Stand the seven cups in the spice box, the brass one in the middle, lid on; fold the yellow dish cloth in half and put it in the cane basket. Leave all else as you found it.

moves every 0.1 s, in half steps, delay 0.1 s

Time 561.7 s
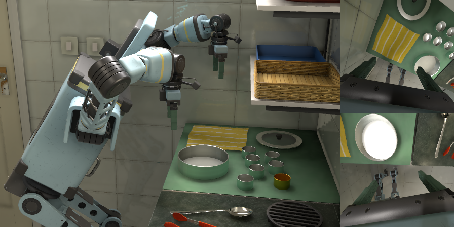C520 R505648628500600500511500401110e460589566 L552627718500600500513500401110e487601748

hold
B500498497
B499492490
B498485481
B496478472
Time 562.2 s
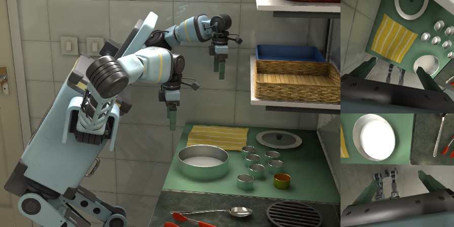C520 R505648625500600500509500400110e459589564 L553627714500600500511500401110e488601745

B495472465
B495469461
B495468459
B495469460
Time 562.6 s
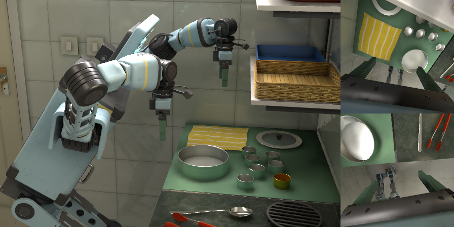C520 R497648601500600500498500400110e446589548 L555627685500600500500500400110e494601725

B496472463
B496476469
B497482477
B498489486
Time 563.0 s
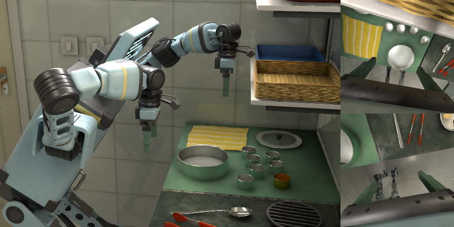C520 R489648582500600500488501401110e431589531 L555627659500600501490500401110e498601703

hold
hold
B500500500
L500502500
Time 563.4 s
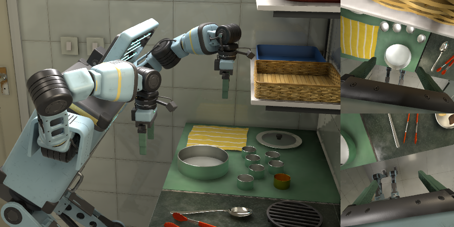C520 R487648578500600500486500401110e427589528 L554627654500600500488500401110e498601698

R498502496
Re502492498 Le502492504
Re502486498 Le501488506
Re504484498 Le503486510
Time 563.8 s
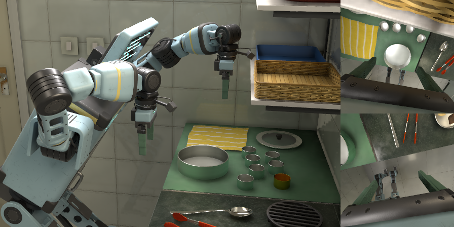C520 R486648577500600500486500401110e427588528 L554627653500600500487500401110e498600698

Re504482498 Le503486510
R500502500e504478498 Le503480512
Re506474499 L500502500e503480512
Re506472501 Le503478512
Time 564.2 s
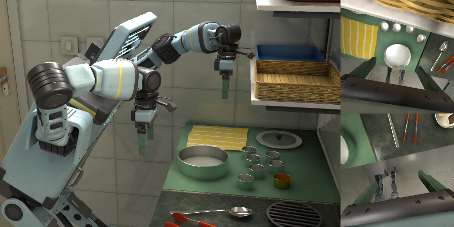C520 R486649577500600500486500401110e428584527 L554627653500600500487500401110e499596700

Re508470501 Le503476512
Re508466501 L500502500e503474512
Re510464501 Le503474510
R500502500e510464501 L500504500e503474508
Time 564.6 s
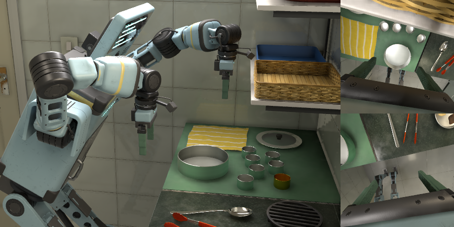C520 R486649577500600500486500401110e429577528 L554628653500600500487500401110e499591703

Re512464501 Le501474508
Re512462503 Le501474506
Re513462506 Le502474504
Re513462506 Le500474502
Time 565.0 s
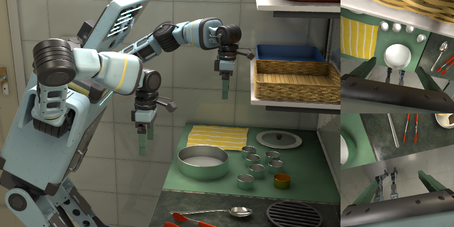C520 R486649577500600500486500401110e432569528 L554628653500600500487500401110e499585705

Re513462508 Le500474502
Re515462508 Le498476500
Re515460510 Le496476498
R500500500502500500500e515460512 Le493476493
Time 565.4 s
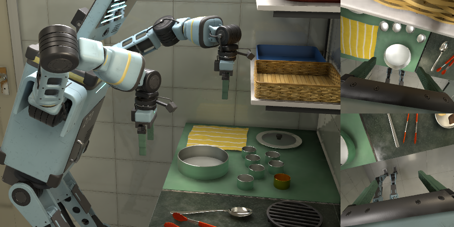C520 R486649577500600500486500401110e435561530 L554628653500600500487500401110e499579706

R500500500e514462514 Le491478491
R500498500e514464516 Le491482489
Re514466516 L500500500e486484484
Re512470518 Le482486480
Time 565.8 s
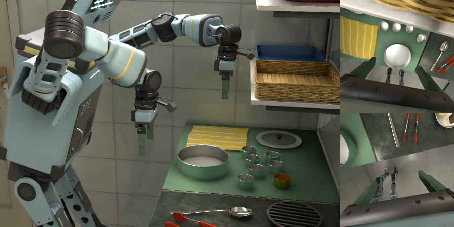C520 R486649577500600501486501401110e438553533 L554628653500600501487501401110e497575704

R500500500e508478515 Le484492480
R500500500e505486513 L500504500e488498484
Re501492508 L500500500e491500489
Le491496491
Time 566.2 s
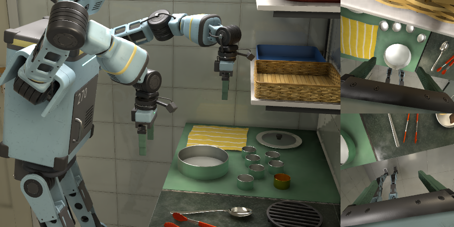C520 R486649577500600501486500401110e440547536 L554628653499600501487500401110e494573700

R500496500
R500496500
hold
hold
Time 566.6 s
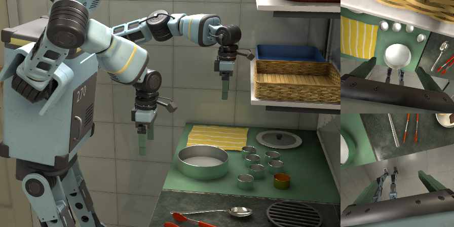C520 R486649577500600501486500401110e440547537 L554628653499600501487500401110e493573698

hold
hold
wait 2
R502498500502504498500
R504496498506512497500
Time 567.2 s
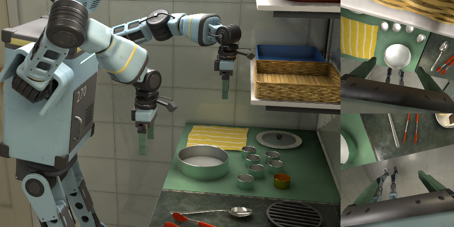C520 R486649577500600501486501401110e440546537 L554628653500600500487500401110e493573699

R506494497511520495500
R511490493515526494500e476502479
R513488492521534492500e469504474
R517484492525540491500e463504471
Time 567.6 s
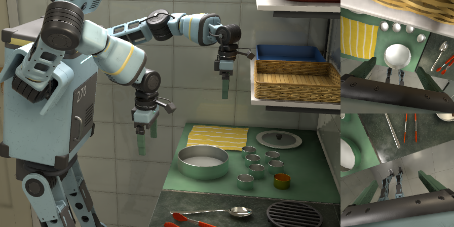C520 R488648576504600508472509404110e436547533 L554628653500600500487500401110e493572699

R522484489529548491500e462510467
R528478485533554490500e454514462
R532476482540558489500e449520457
R535472476546564489500
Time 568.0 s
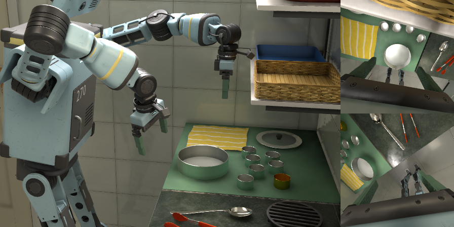C520 R493644574517595526442531424110e428549526 L554627653500600500487500401110e492572698

R540466469550570488500
R543464461556574489500
R544464453561576491500
R545464443565578492500
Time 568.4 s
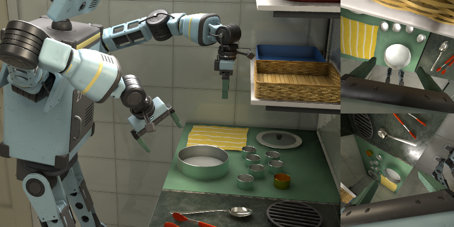C520 R501637567544578544420556480110e415558515 L554627653500600500487500401110e492572698

R542468433571578493500
R539476424577578493500
R534488418581578496500
R527500413585578498500
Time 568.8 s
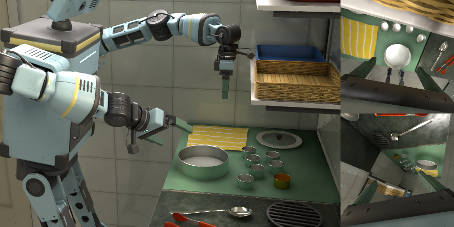C520 R510631552575550544434549557110e402572507 L554627653500600500487500401110e492573698

R521516414587574498500
R514536419589572501500
R509554429590568503500
R505570444590566505500e492604501
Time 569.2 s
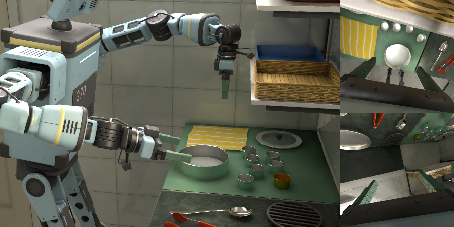C520 R515634533594528519482493598110e394593502 L554627653500600500487500401110e492572698

R502586464588562509500e501604506
R504590486591558511500e511598511
R508582513600556510500e526592517
R513580540603552515500e538586523
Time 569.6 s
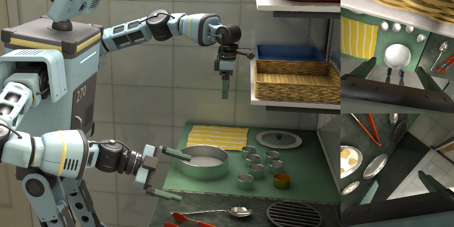C520 R516652525595530492527432568110e394615504 L554628653500600500487500401110e492572699

R514576566598546520500e549578526
R513568588592540523500e557566529
R507568608583534528500e563558532
R507546606571532527500e563548532
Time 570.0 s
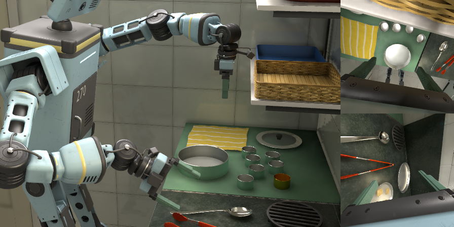C520 R519670539585551489550414490110e404633509 L554628653500600501487500401110e492573698

R513522572558534517500e552544533
R522500531546538506500
R527492511538540503500
R523494507534536502500
